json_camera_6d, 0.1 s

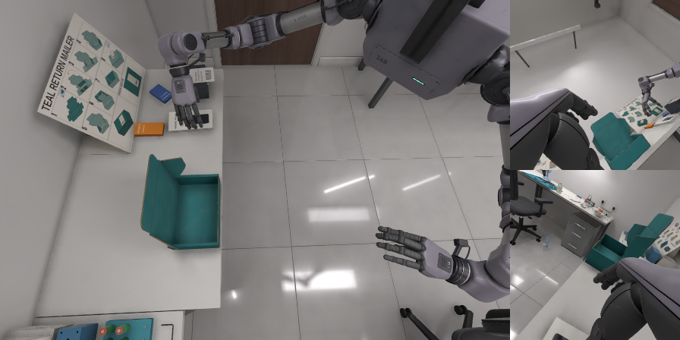R -207 -209 916, 12 45 89, 10 88 -46, 96, tips 15 -12 123, 26 106 124, 5 106 125, -16 106 122, -39 100 104. L 337 181 647, -78 -6 63, 51 53 68, 96, tips 15 12 123, 25 -101 126, 5 -106 125, -16 -106 121, -40 -101 104. Base. Camera 1667, 3 -40 -91
{"right": {"position": [-0.207, -0.209, 0.916], "rotation": [0.987, -0.147, -0.062, 0.102, 0.881, -0.461], "gripper": 0.096, "thumb": [0.015, -0.012, 0.123], "index": [0.026, 0.106, 0.124], "middle": [0.005, 0.106, 0.125], "ring": [-0.016, 0.106, 0.122], "little": [-0.039, 0.100, 0.104]}, "left": {"position": [0.337, 0.181, 0.647], "rotation": [0.371, -0.846, 0.383, 0.510, 0.530, 0.677], "gripper": 0.096, "thumb": [0.015, 0.012, 0.123], "index": [0.025, -0.101, 0.126], "middle": [0.005, -0.106, 0.125], "ring": [-0.016, -0.106, 0.121], "little": [-0.040, -0.101, 0.104]}, "base": [0.000, 0.000, 0.000]}

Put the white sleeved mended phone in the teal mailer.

{"right": {"position": [-0.244, -0.233, 0.938], "rotation": [0.985, -0.148, -0.087, 0.100, 0.907, -0.410], "gripper": 0.096, "thumb": [0.015, -0.012, 0.123], "index": [0.026, 0.106, 0.124], "middle": [0.005, 0.106, 0.125], "ring": [-0.016, 0.106, 0.122], "little": [-0.040, 0.103, 0.104]}, "left": {"position": [0.337, 0.182, 0.647], "rotation": [0.372, -0.846, 0.383, 0.510, 0.531, 0.677], "gripper": 0.096, "thumb": [0.015, 0.012, 0.123], "index": [0.026, -0.105, 0.124], "middle": [0.005, -0.106, 0.126], "ring": [-0.016, -0.107, 0.121], "little": [-0.039, -0.101, 0.103]}, "base": [0.000, 0.000, 0.000]}
